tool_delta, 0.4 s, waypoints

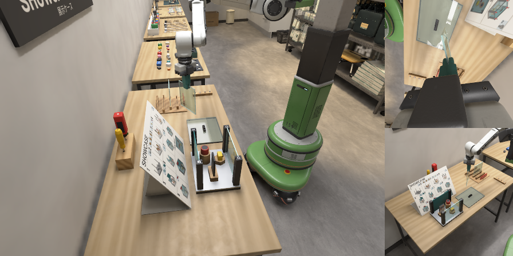R -49 499 1021, 1 100 1, -79 1 -61, 2. Base. Camera 768, -2 60 80, 100 4 0

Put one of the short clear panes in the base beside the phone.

R634552455499500468498 B500500500
